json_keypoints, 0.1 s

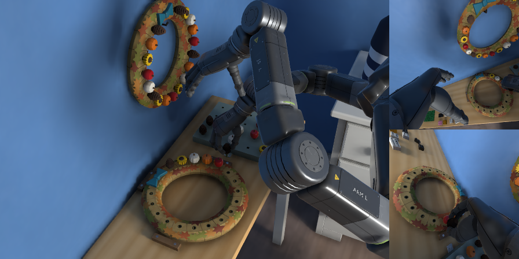R 510 -189 121, 0 0 -100, 86 51 0, 20, tips 15 28 124, 24 62 126, 5 64 125, -10 42 56, -22 41 51. L 500 -13 481, 0 0 -100, -100 0 0, 96, tips 15 12 123, 21 -106 124, 4 -106 125, -13 -107 122, -28 -104 102. Base. Camera 315 853 1139, 21 -72 -66, -97 -23 -5
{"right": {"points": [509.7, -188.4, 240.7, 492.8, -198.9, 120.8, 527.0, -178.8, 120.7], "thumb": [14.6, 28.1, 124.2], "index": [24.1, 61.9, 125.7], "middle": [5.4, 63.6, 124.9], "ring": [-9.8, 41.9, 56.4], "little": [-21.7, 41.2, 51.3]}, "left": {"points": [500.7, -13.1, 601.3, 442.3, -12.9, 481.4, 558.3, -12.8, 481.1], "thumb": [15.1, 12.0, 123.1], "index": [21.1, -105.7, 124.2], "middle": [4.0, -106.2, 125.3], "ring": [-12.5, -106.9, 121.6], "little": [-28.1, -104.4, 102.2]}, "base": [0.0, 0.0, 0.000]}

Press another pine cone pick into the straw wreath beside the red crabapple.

{"right": {"points": [501.7, -160.5, 224.8, 490.8, -167.0, 104.9, 512.2, -154.4, 104.8], "thumb": [18.5, 55.7, 113.8], "index": [21.2, 45.5, 119.8], "middle": [5.2, 51.2, 119.9], "ring": [-9.9, 42.0, 56.3], "little": [-21.1, 40.8, 51.5]}, "left": {"points": [500.6, -13.3, 601.3, 442.4, -13.1, 481.5, 558.4, -13.0, 481.2]}, "base": [0.0, -0.1, 0.000]}
